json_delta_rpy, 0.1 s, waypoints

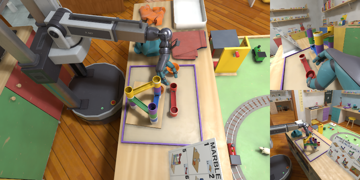R 671 -334 864, 47 -56 -68, -76 -65 0, 50, tips 15 15 122, 24 80 123, 6 80 123, -8 31 78, -18 32 70. Base. Camera 606 -832 1662, -13 48 -87, 99 3 -14

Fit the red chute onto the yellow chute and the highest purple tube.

{"arm": {"position": {"x": -0.5, "y": 0.3, "z": -11.9}, "rotation": {"roll": 0.3, "pitch": 0.1, "yaw": 0.0}, "grip": 0.55, "thumb": {"thumb_x": 0.1, "thumb_y": 0.0, "thumb_z": 0.0}, "index": {"index_x": 0.0, "index_y": 0.2, "index_z": 0.0}, "middle": {"middle_x": -0.1, "middle_y": 0.5, "middle_z": -0.1}, "ring": {"ring_x": -0.1, "ring_y": -0.6, "ring_z": -1.8}, "little": {"little_x": 0.3, "little_y": 0.2, "little_z": -0.1}}, "base": {"forward": 0.1, "left": 0.6, "turn_left": 0.0}}
